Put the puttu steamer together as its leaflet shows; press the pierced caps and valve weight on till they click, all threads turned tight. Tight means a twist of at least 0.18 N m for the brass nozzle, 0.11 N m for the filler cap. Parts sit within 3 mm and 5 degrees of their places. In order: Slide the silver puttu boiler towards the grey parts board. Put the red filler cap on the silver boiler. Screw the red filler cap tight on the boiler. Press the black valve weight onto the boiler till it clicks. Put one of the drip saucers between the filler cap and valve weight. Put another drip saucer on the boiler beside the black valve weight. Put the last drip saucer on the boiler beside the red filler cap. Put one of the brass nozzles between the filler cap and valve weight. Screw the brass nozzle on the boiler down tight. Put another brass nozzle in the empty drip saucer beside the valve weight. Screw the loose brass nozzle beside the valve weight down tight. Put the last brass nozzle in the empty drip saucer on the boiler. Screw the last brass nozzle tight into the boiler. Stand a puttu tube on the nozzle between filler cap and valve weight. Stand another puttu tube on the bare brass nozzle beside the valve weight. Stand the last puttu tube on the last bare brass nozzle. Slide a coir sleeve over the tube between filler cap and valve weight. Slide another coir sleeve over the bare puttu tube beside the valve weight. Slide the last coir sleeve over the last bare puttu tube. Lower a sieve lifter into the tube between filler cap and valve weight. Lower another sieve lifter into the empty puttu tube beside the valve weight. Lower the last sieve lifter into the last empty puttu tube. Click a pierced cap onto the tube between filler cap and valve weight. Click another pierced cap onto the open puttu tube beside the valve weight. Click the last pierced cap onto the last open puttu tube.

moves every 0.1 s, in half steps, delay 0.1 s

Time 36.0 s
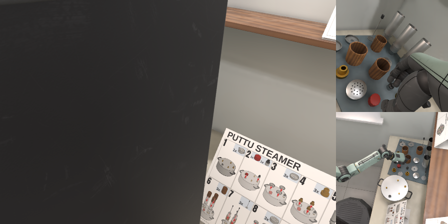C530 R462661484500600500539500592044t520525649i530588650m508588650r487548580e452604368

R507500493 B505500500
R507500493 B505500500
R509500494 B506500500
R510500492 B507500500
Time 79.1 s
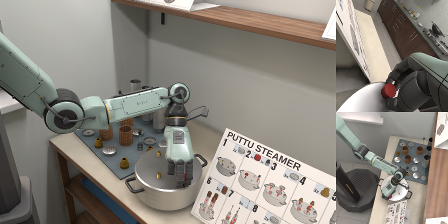C530 R517659426500600499506499400024t511534648i532578650m508575649r486551567e434598419

R505488503t502499500i500502500m500501500
R502470504503498499500t502498500i500503500m500503500
R496446511501488498500t503494500i500506500m500507500r500499503
R486430524498476499500t505494501i499506500m500509500r500499506
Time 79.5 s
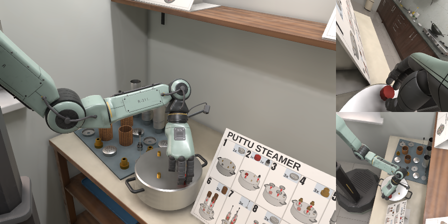C530 R518655426500600499506499400029t512532648i532581650m508579649r486551567e434598419

R468436556496460500500t506495501i499504500m500506500r500499506
R450452587494444499500t505498501r500499507
R441470602492434498500t503500500r500499506
R439486603492432498500r500499505
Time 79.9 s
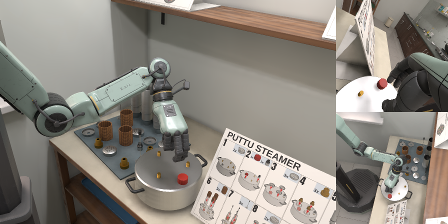C530 R510642440503600496540495408041t518526649i531586650m508586650r487549575e424603421

R441496600493432496500r500499503
R444498595494432494500
R445498593497432494500
R442500594499430495500
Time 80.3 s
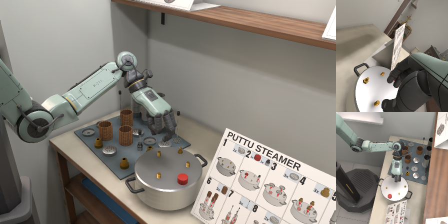C530 R497640462509599493579488440040t519527649i531586650m508586650r487548579e409608421

R441502595499430495500
R441504600500432493500
R439518603500432493500
R439538599501436494500
